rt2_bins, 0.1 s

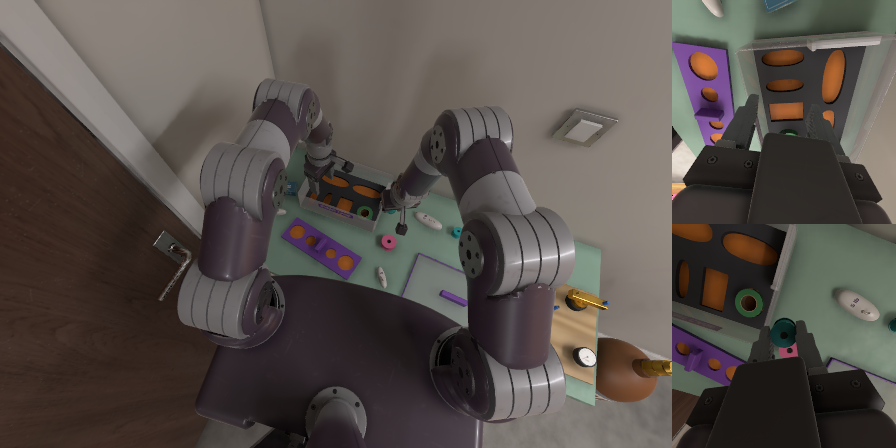R 478 -34 915, 27 10 -96, 36 -93 0, 30. L 517 195 902, 0 -1 -100, 92 -38 0, 62. Base. Camera 4 16 1718, 42 11 -90, 25 -97 0

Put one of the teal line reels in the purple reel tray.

0 114 142 128 127 128 142 200 129 141 128 127 128 142 87 128 128 128
